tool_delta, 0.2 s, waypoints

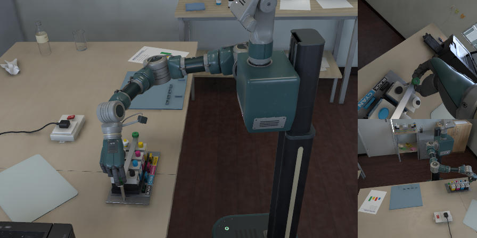R -234 908 978, 1 100 0, 4 0 -100, 14, tips 6 32 123, 25 57 125, 7 64 125, -10 41 57, -22 41 51. Base. Camera 1768, -3 57 82, 100 5 0

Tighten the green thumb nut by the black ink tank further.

R499500501500500491486t517527489i497490496m499486494r500500500l500501499 B500500500
